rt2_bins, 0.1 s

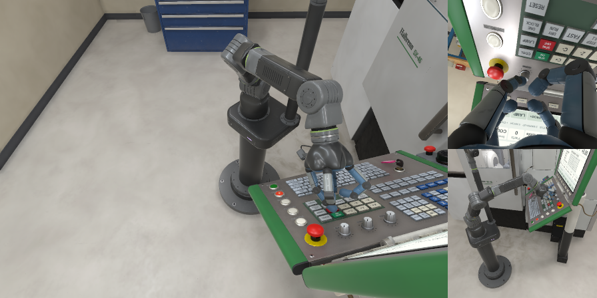R 381 590 1201, 38 65 -66, -56 73 40, 8, tips 0 -1 147, 23 0 108, 0 23 109, -23 0 108. Camera 708 615 1744, -37 -47 -80, -75 66 -4

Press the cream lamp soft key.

0 132 141 136 140 122 129 244 128 128 128 128 128 128 128 128 128 128 128 128
